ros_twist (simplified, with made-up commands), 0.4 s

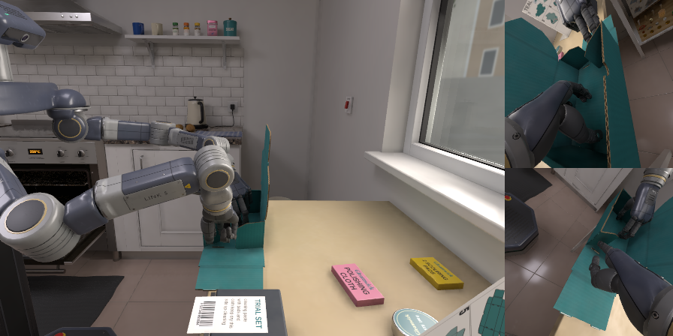R 592 -209 856, -1 -21 -98, 3 98 -21, 51, tips 28 84 88, 27 145 96, 4 154 101, -10 37 59, -21 37 55. L 640 39 838, 17 5 -98, -41 91 -2, 70, tips 15 -4 124, 24 -88 126, 7 -89 125, -10 -40 66, -21 -39 60. Base. Camera 662 -822 1231, 3 96 -26, 100 -3 1

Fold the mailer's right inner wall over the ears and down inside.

right_twist: {linear: {x: 0.007, y: 0.060, z: 0.002}, angular: {x: -0.06, y: 0.00, z: 0.31}}
right_gripper: {position: 0.053}
right_thumb: {thumb_x: 0.000, thumb_y: 0.000, thumb_z: 0.000}
right_index: {index_x: 0.002, index_y: 0.010, index_z: -0.016}
right_middle: {middle_x: 0.000, middle_y: 0.003, middle_z: -0.003}
right_ring: {ring_x: 0.000, ring_y: 0.000, ring_z: 0.000}
right_little: {little_x: 0.000, little_y: 0.000, little_z: 0.000}
left_twist: {linear: {x: 0.000, y: 0.000, z: 0.000}, angular: {x: 0.00, y: 0.00, z: 0.00}}
left_gripper: {position: 0.071}
left_thumb: {thumb_x: 0.000, thumb_y: 0.000, thumb_z: 0.000}
left_index: {index_x: -0.001, index_y: -0.003, index_z: -0.002}
left_middle: {middle_x: 0.000, middle_y: 0.000, middle_z: 0.000}
left_ring: {ring_x: 0.000, ring_y: 0.000, ring_z: 0.000}
left_little: {little_x: 0.000, little_y: 0.000, little_z: 0.000}
cmd_vel: {linear: {x: 0.000, y: 0.000}, angular: {z: 0.000}}
